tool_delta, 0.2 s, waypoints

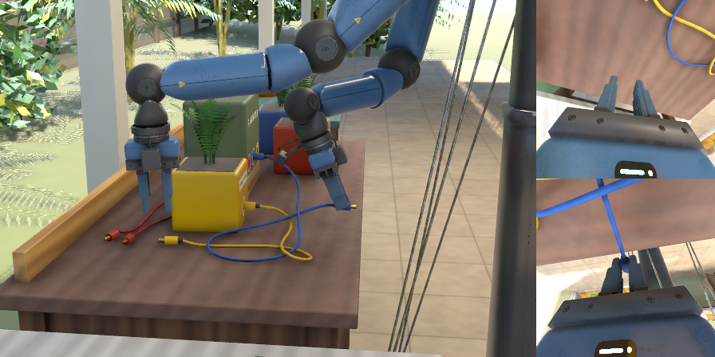R 153 467 1536, 38 92 -6, 12 2 99, 16. L -207 409 1334, 4 100 1, 100 -4 5, 30. Base. Camera 1361, 0 26 97, 100 1 0

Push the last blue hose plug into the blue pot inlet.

R478507498507499517484 L492508501496503496500 B500500500
